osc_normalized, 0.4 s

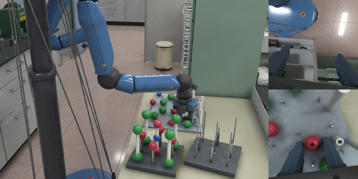R 499 -252 27, 20 20 -96, 71 -70 0, 41. L 196 216 148, 0 0 -100, 54 84 0, 94. Base. Camera -114 -1432 761, 27 87 -41, 96 -29 0

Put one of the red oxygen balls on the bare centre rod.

[0.001, 0.000, -0.002, 0.000, 0.000, 0.000, 0.47, 0.000, 0.000, 0.000, 0.000, 0.000, 0.000, -1.00, 0.000, 0.000, 0.000]
